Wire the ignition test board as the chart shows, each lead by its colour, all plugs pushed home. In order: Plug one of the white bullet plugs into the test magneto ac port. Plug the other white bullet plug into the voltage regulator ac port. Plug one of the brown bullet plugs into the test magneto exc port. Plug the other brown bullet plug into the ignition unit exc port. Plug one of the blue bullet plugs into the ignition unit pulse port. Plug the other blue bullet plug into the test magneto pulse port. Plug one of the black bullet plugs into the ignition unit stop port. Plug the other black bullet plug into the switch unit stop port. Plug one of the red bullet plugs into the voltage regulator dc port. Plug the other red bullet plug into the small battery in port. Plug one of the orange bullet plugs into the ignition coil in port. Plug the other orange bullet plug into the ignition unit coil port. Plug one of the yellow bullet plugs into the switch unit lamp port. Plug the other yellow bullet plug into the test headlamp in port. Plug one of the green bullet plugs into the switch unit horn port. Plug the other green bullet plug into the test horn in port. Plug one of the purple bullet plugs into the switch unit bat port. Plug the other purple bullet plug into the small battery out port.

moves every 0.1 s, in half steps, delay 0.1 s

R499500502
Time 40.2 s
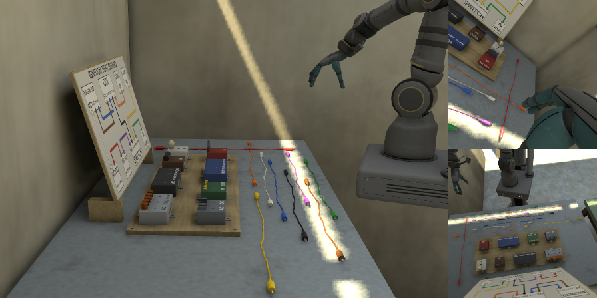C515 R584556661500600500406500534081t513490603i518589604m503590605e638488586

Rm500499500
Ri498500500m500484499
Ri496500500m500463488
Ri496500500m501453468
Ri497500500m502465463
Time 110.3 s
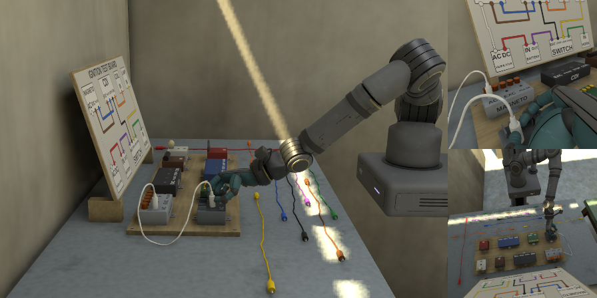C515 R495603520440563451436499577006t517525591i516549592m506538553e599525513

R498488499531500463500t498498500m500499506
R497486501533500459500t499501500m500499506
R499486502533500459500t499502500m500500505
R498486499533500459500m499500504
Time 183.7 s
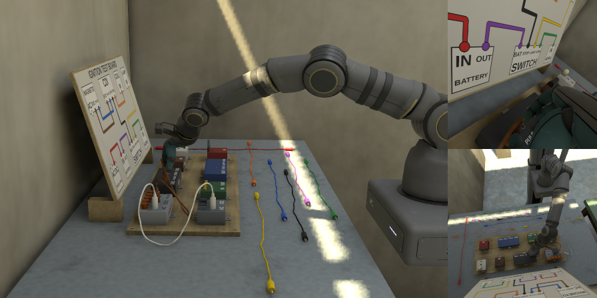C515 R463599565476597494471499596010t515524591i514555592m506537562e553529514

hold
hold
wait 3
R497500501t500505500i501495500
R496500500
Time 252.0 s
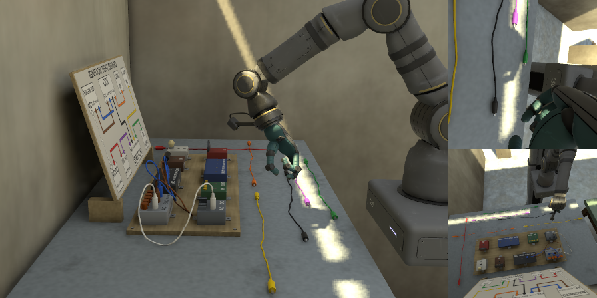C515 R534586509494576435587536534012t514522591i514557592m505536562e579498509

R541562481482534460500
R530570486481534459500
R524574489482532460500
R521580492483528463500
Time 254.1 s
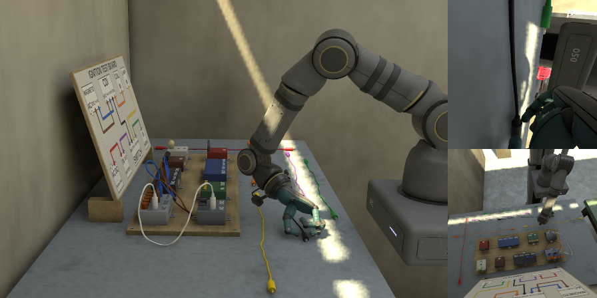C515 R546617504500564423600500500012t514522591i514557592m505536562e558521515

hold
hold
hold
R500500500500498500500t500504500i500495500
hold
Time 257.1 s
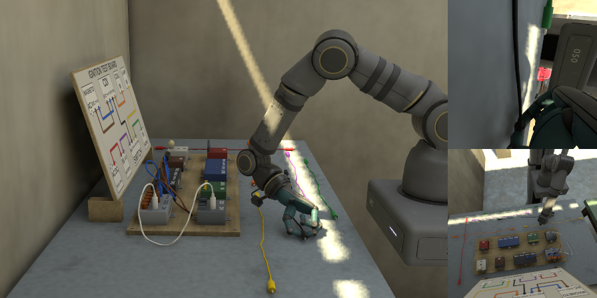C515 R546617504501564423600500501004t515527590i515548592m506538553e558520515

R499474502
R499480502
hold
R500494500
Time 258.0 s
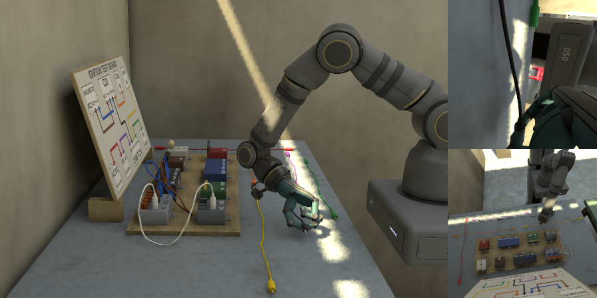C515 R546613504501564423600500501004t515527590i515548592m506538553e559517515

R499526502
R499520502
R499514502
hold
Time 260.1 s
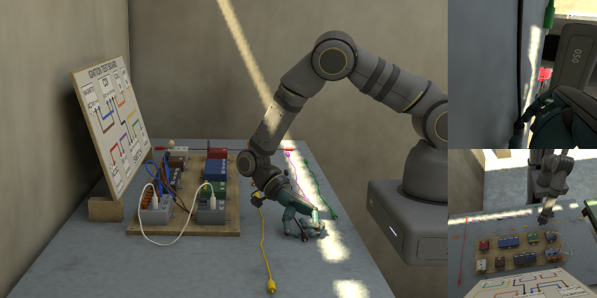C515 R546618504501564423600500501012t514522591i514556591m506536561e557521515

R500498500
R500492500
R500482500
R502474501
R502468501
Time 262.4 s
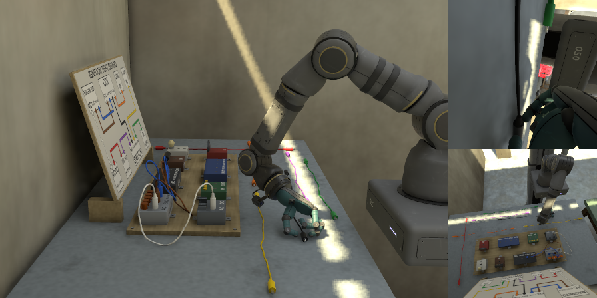C515 R545618504498564423600501498012t514522591i514556591m506536562e558521516

hold
hold
hold
Rt500503500i500498500
Rt500505500i500495500
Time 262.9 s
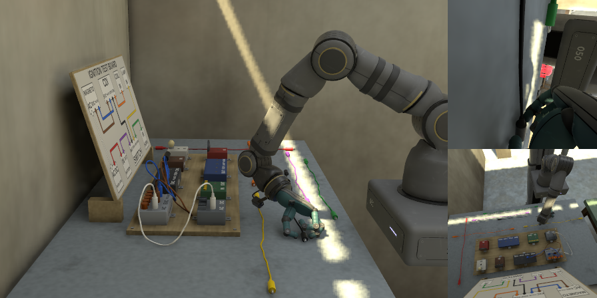C515 R545618503498564423600501498012t514522591i514556591m506536562e557521516

hold
Ri500495500
Rt500502500i500495500
Ri500495500
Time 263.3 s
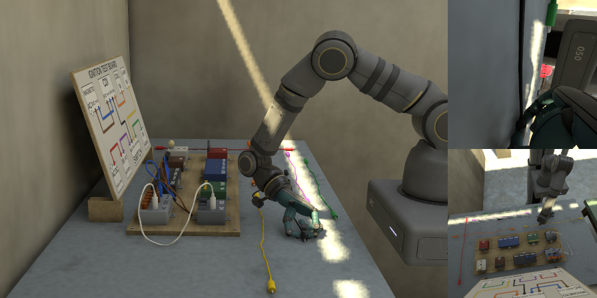C515 R545618503498564423600501498005t514527591i515551592m506536562e557521516

Rt500498500i500499500
Rt501504497i501495497m500500499
Rt502510494i502491494m500500498
Rt502514492i503488492m500500497
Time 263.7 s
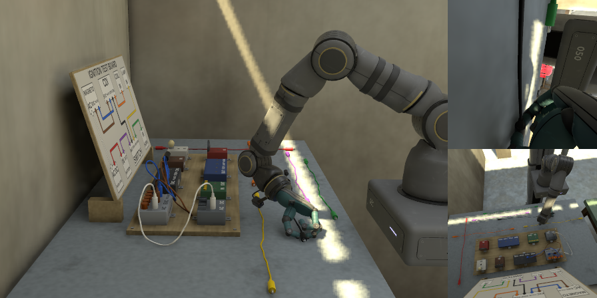C515 R545618503498564423600501498003t515527590i515549591m506536561e557521516

Rt501511494i502489493m500500497
Rt501508497i502492496m500500497
Rt500506498i500493497m500500497
Rt501507497i499492496
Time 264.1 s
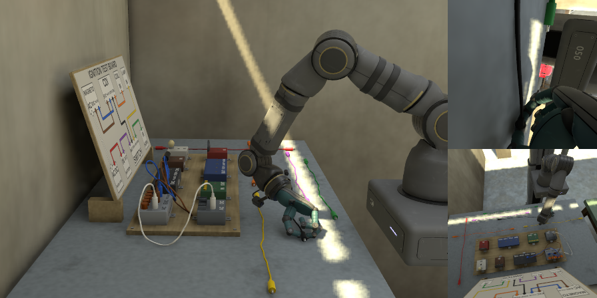C515 R545618503498564423600501498002t515528589i518548591m506536558e557521516

R499500502t501508497m500500497
Rt501506498i501493497
Rt501507497i501492496m500500498
Rt501506497i501493496m500501498
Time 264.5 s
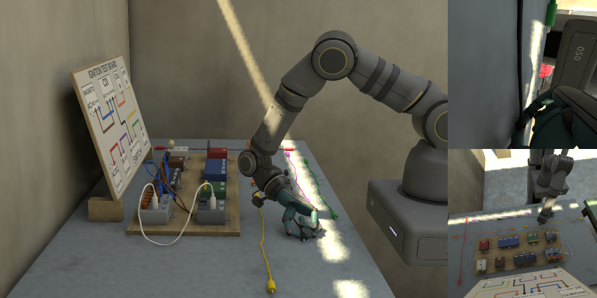C515 R545618504498564423600501498003t515527590i516549592m506536555e557521516

hold
hold
hold
hold
R500498500
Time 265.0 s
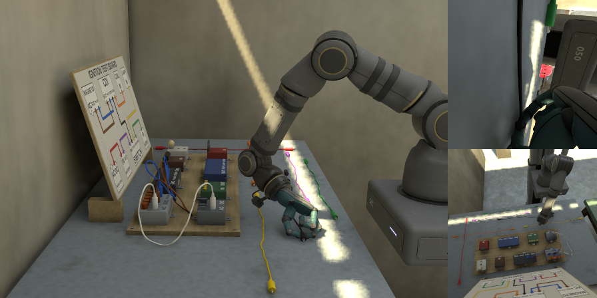C515 R545618504498564423600501498003t515527590i516548592m506537553e557521516

R500496500
R500492500
R500488500
R500482500
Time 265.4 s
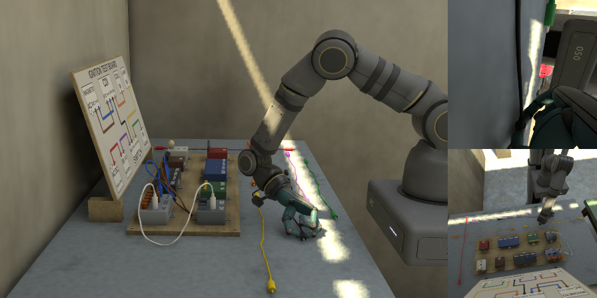C515 R545617504498564423600501498003t515527590i516548592m506537553e558521516

R500478500
R499474502
R499474502
hold
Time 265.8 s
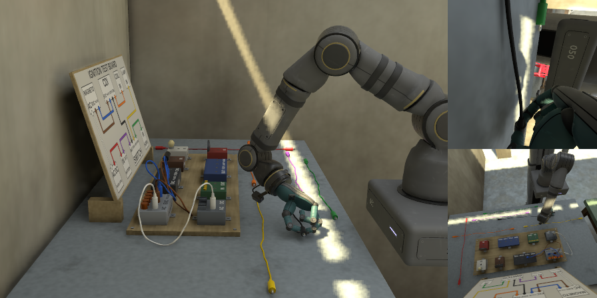C515 R545614504498564423600501498003t515527590i516548592m506537553e559519515

hold
R502496501
hold
hold
hold
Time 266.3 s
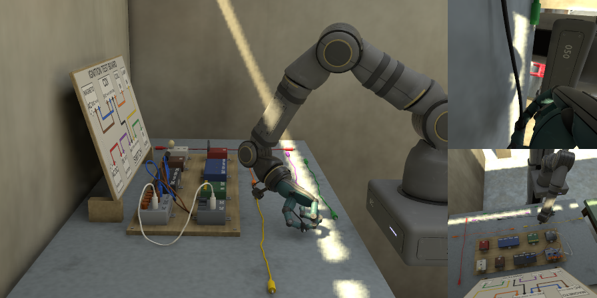C515 R545613504498564423600501498003t515527590i516548592m506537553e560517515

R500510500
R500520500
R500526500
R500526500
R499520502
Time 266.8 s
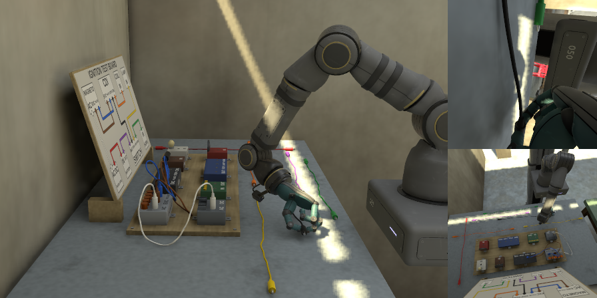C515 R545615504498564423600500498003t515527590i516548592m506537553e559519515

R499514502
hold
hold
hold
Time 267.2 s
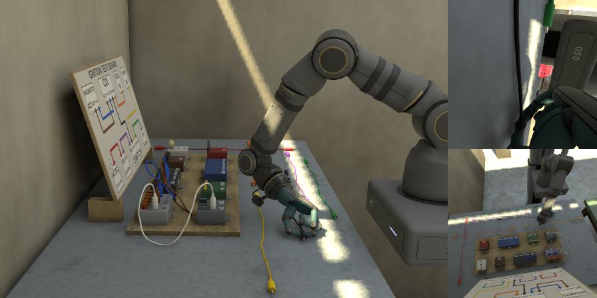C515 R545617504498564423600501498003t515527590i516548592m506537553e558521516

R500500500
Rt502506498
hold
hold
Rt500505498i500495497
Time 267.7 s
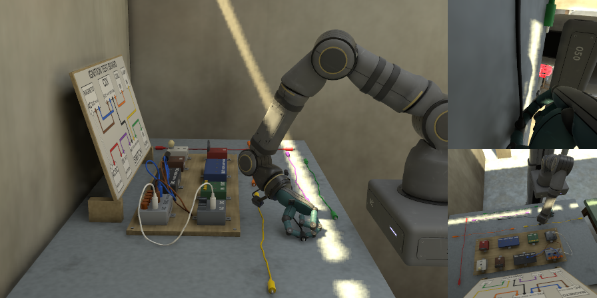C515 R545618504498564423600501498003t516527590i516548591m506537553e558521516

Rt500502499i500498499
Rt499500500i500501500
Rt500499500
Rt500498500i500502500
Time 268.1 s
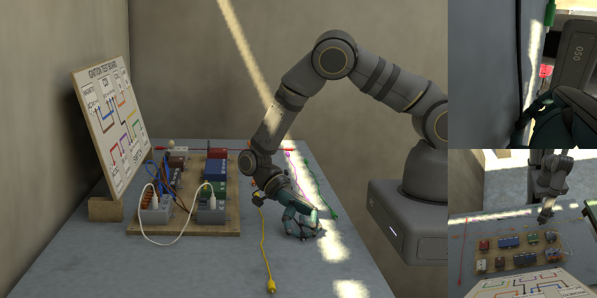C515 R545618504498564423600501498004t515527590i516549592m506537553e558521516

Rt500497500i500503500
Rt500494500i500507500m500500501
Rt499496500i499506500m500499505
Rt499499500m500500505
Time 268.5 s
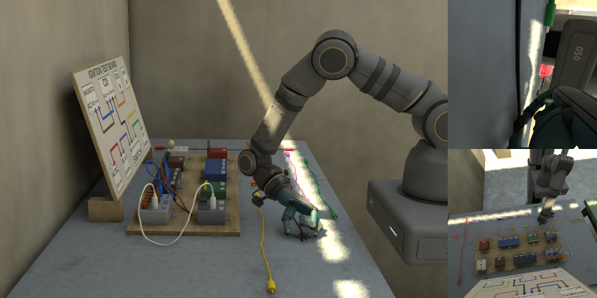C515 R545618504498564423600501498010t515523590i516553592m506537553e558521516

Rm500500505
Rm500500505
hold
hold
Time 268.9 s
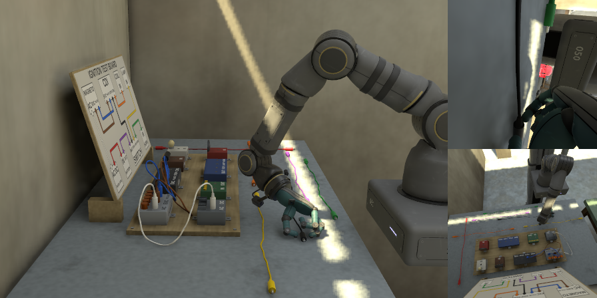C515 R545618504498564423600501498012t515522590i515557592m506537559e558521516

Rm500500501
R500498500
R500492500
R500484500
R500474500
R500466500
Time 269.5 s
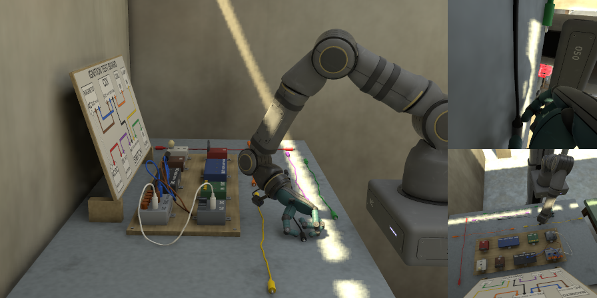C515 R545617504498564423600501498012t514522590i515557592m506537562e558520516

R499466502
R499470502
hold
R500490500
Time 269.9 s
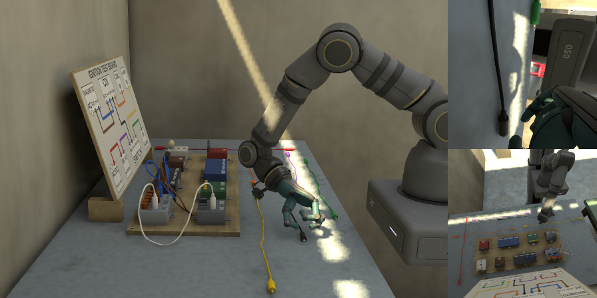C515 R545612504498564423600501498012t514522590i515557592m506537562e560517515

hold
hold
hold
R500508500
R499518502
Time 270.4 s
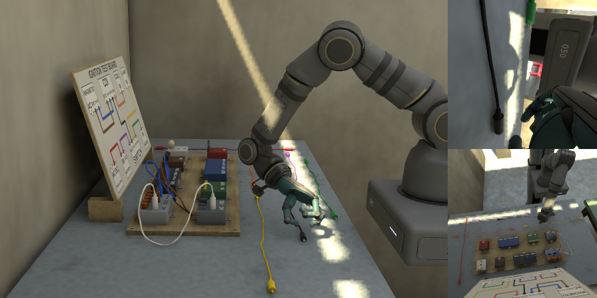C515 R545611504498564423600501498012t514522590i515557592m506537562e560516515

R499528502501502498500
R497530501
R500528500
R498524499
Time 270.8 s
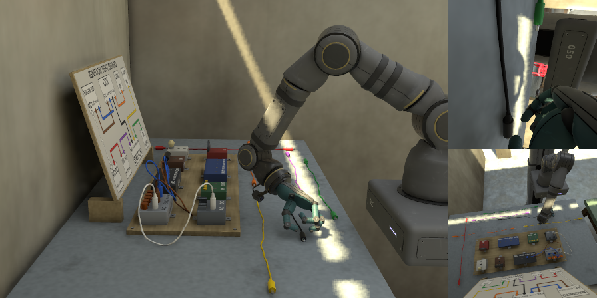C515 R545615504498564423600500497012t514522590i515557592m506537562e559518515

R500518500
R499512502
hold
hold
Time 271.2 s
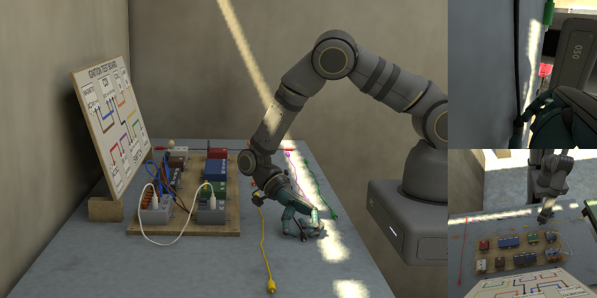C515 R545617503498564423600500497012t514522590i515557592m506537562e558521516

R500502500
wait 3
Rt500503500i500497500
Rt500505500i500495500
Ri500495500
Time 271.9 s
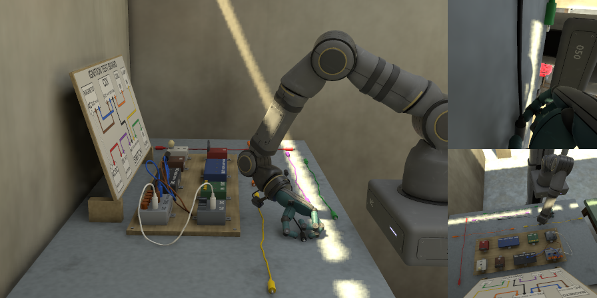C515 R545618503498564423600500497012t514522590i515556592m506537562e557521516

Ri500495500
Ri501495500
Rt500502500i501495500
Rt500500499i500498498
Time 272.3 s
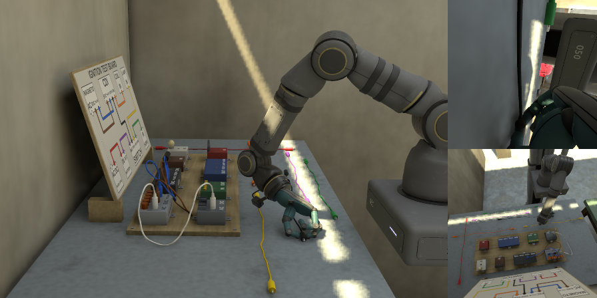C515 R545618503498564423600500497004t515527590i515550592m506537562e557521516

R499500502t501506496i501493495m500500499
Rt501512493i502489492m500500497
Rt502513493i503488492
Rt502514494i502486492m500500497
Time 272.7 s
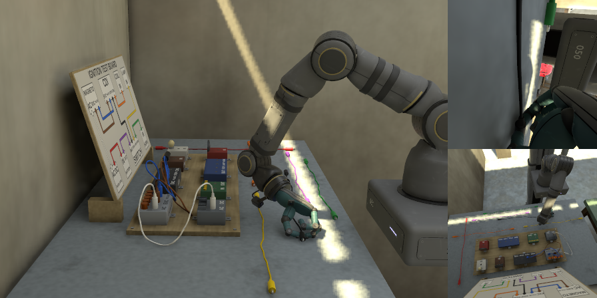C515 R545618503498564423600500497003t515527589i517549591m506537561e557521516

Rm500500497
Rt502514493
Rm500500497
hold
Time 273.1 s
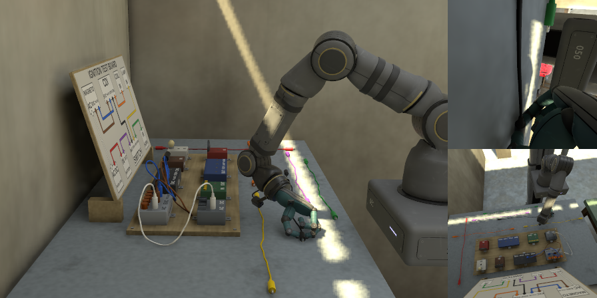C515 R545618504498564423600500497003t515527590i515548592m506537557e557521516

hold
R500498500m500500498
R500496500
R500492500
R500488500m500501499
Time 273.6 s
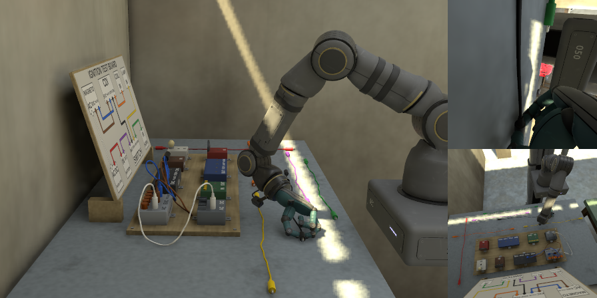C515 R545618504498564423600500497003t515527590i515548592m506537554e557521516

R502482501
R502478501
R499474502
R499474502
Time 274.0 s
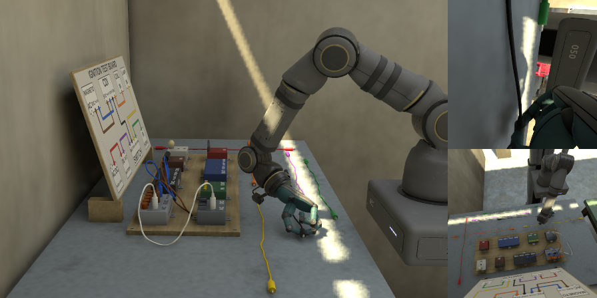C515 R545615504498564423600500497003t515527590i515548592m506538553e558519515

hold
hold
R500496500
R500498500
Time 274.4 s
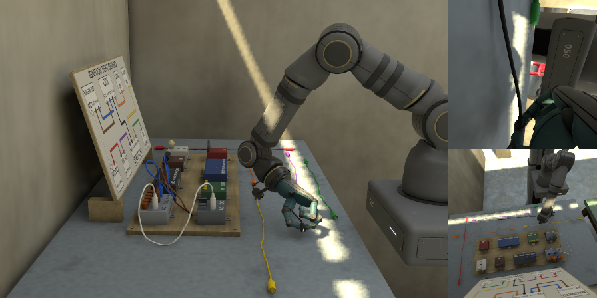C515 R545613504498564423600500497003t515527590i515548592m506538553e559517515

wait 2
R496468507501498503500
R490438512503494507500
R483412520509484515500
R479404525516474524500
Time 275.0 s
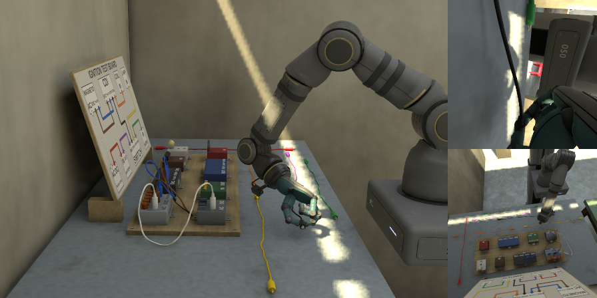C515 R544610504497564424600501497003t515527590i515548592m506538553e561515515

R473406531518468531500
R469412537521466534500
R462420545521464534500
R455428552522464536500
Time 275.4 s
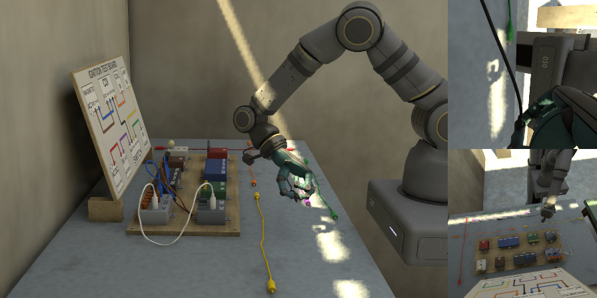C515 R541596509499570429598514512003t515527590i515548592m506538553e569505512

R451438559522464536500
R447450566522464536500
R444462569522464536500
R441470571521464534500
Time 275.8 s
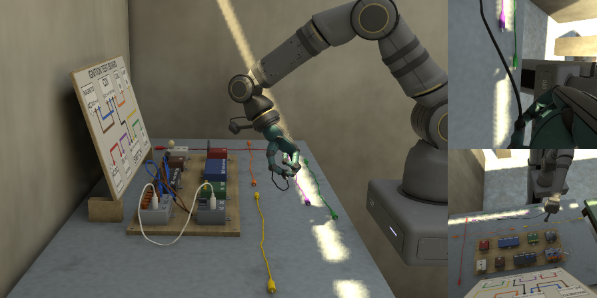C515 R534586517497578437590530533003t515527590i515548592m506538553e575500511

R439480573522464536500
R438486575522464536500
R438494575522464536500
R438496575522464536500
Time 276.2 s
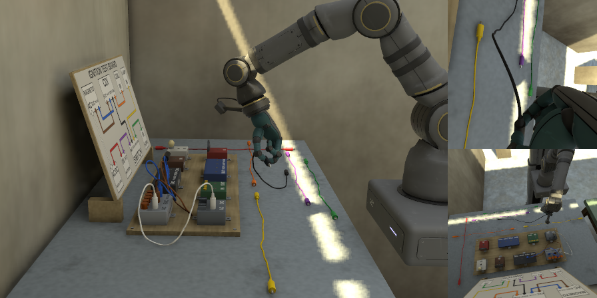C515 R526583527494583444577539550003t515527590i515548592m506538553e576500511

R440498576521464537500
R440498576521466537500
R439498577521466537500
R439498577522466536500
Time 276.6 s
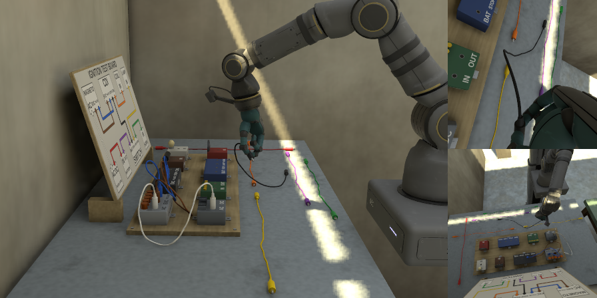C515 R515582540487587453555546570003t515527590i515548592m506538553e576500512

R439500577522464536500
R440500576522464536500
R440500576522464536500
R440500576523464538500
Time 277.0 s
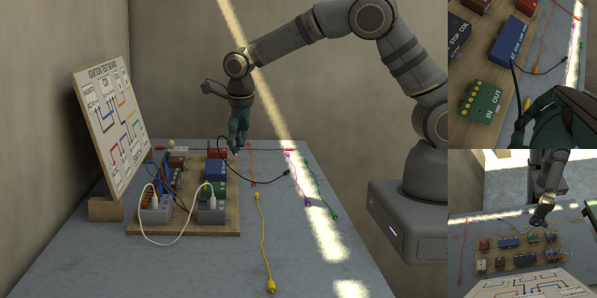C515 R506582551479589460533546583003t515527590i515548592m506538553e575501515

R440500576523464538500
R440500576523464538500
R441502578521466537500
R441504578522466536500
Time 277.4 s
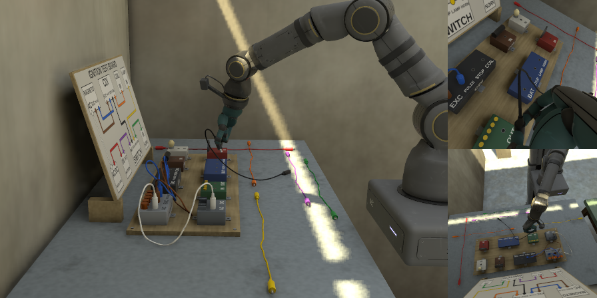C515 R496582563469588465507539592003t515527590i515548592m506538553e574502518

R441506578521466537500
R440508576521464537500
R440514576521464537500
R441520574521464537500
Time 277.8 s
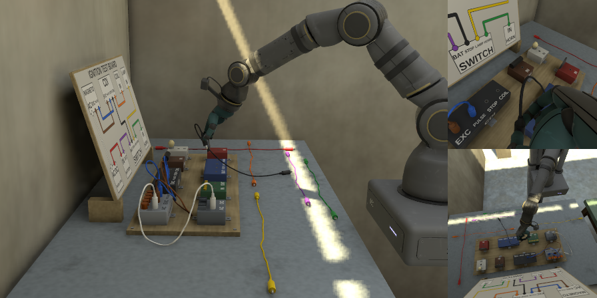C515 R487583575459585468484528595003t515527590i515548592m506538553e573505526

R445532572521466537500
R448544567521466537500
R456562555519470533500
R460572541517474530500
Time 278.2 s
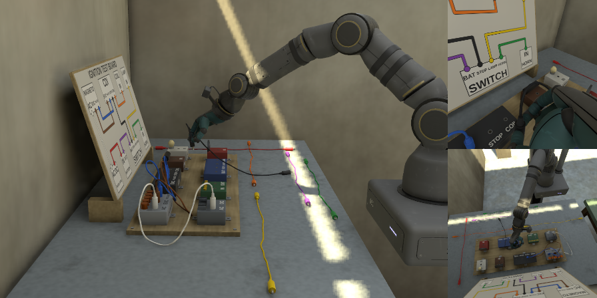C515 R478587585450581468462512592003t515527590i515548592m506538553e573513540

R469566523510484521500
R477552509
R487532501
R494518498
